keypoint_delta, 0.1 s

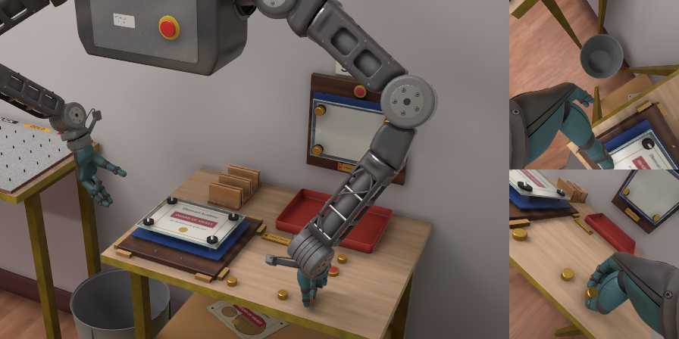R 134 1000 1256, 0 100 0, 24 0 97, 16, tips 15 30 124, 24 62 125, 6 61 125, -10 41 59. L -361 931 1619, 78 50 -37, 45 -87 -21, 96, tips 15 12 123, 24 -106 124, 6 -106 125, -10 -41 66. Base. Camera 1025, 1 47 88, 100 -1 0

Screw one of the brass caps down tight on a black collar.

R474476530507500514494500487t501511497i498494498m500495498r500500499 L500500500t500500500i500500501m500500500r500500500 B500500500
